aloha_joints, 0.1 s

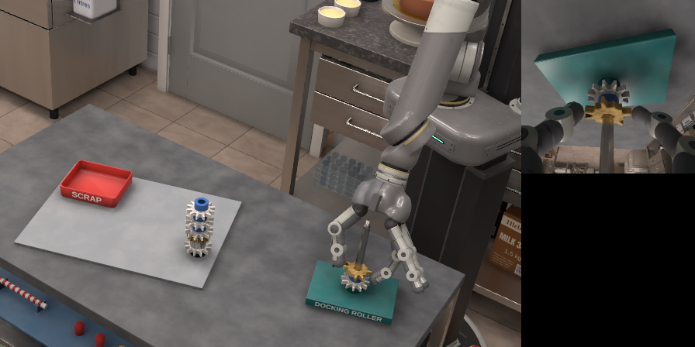R joints -38 23 -12 134 -14 -6 -66, 514 224 76, 43 18 -88, -37 93 0, 58, tips 0 -42 176, 30 122 159, 0 39 178, -30 125 157. Torso joints 840. Camera 1533 1015 1154, -56 -60 -57, -78 62 10
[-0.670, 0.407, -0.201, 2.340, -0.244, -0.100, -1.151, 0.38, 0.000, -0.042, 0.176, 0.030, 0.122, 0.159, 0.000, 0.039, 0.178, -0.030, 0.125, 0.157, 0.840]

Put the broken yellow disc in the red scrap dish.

[-0.669, 0.407, -0.201, 2.340, -0.244, -0.100, -1.151, 0.32, 0.000, -0.037, 0.176, 0.030, 0.126, 0.156, 0.000, 0.034, 0.178, -0.030, 0.125, 0.157, 0.840]
